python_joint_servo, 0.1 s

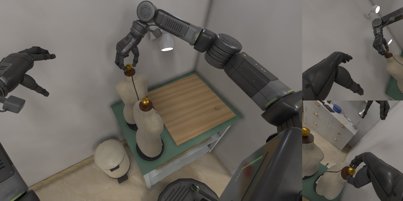R joints 94 23 -71 45 109 -81 -52, 619 -138 1185, 2 4 -100, 27 96 4, 29, tips 16 25 124, 24 70 125, 6 69 125, -10 41 60, -22 40 54. L joints 79 27 -30 64 88 -69 -31, 645 145 1316, 33 -47 -82, -47 67 -57, 96, tips 15 12 123, 21 -106 124, 4 -106 125, -13 -107 122, -28 -104 102. Torso joints 389. Base. Camera 164 170 1640, 44 -41 -80, -72 -70 -3
right.servo_j([1.634, 0.408, -1.246, 0.792, 1.898, -1.421, -0.901])
right.gripper.move(0.029)
right.move_thumb(0.016, 0.025, 0.124)
right.move_index(0.024, 0.070, 0.125)
right.move_middle(0.006, 0.069, 0.125)
right.move_ring(-0.010, 0.041, 0.060)
right.move_little(-0.022, 0.040, 0.054)
left.servo_j([1.379, 0.468, -0.519, 1.113, 1.542, -1.207, -0.550])
left.gripper.move(0.096)
left.move_thumb(0.015, 0.012, 0.123)
left.move_index(0.021, -0.106, 0.124)
left.move_middle(0.004, -0.106, 0.125)
left.move_ring(-0.013, -0.107, 0.122)
left.move_little(-0.028, -0.104, 0.102)
torso.move(0.389)
base.move(0.000, 0.000, 0.000)

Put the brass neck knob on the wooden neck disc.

right.servo_j([1.635, 0.402, -1.243, 0.779, 1.901, -1.435, -0.929])
right.move_index(0.023, 0.069, 0.126)
right.move_little(-0.022, 0.041, 0.054)
left.servo_j([1.379, 0.469, -0.518, 1.117, 1.542, -1.207, -0.547])
